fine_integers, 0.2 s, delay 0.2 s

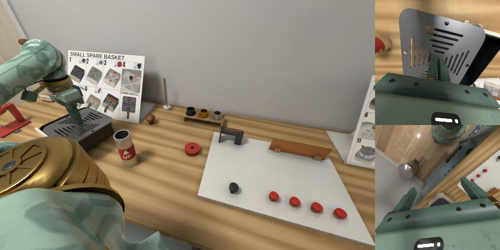R 346 -222 349, 0 0 -100, 0 100 0, 110. L 125 662 124, 0 -1 -100, -33 94 -1, 5. Base. Head 52 37. Camera 143 68 449, 49 62 -61, 78 -62 0
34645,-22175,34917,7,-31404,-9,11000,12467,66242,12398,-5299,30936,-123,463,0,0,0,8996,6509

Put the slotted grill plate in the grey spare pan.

34639,-22160,34940,4,-31408,-7,11000,11489,72320,12158,-5030,30943,23,15,-2,1,0,8992,6509
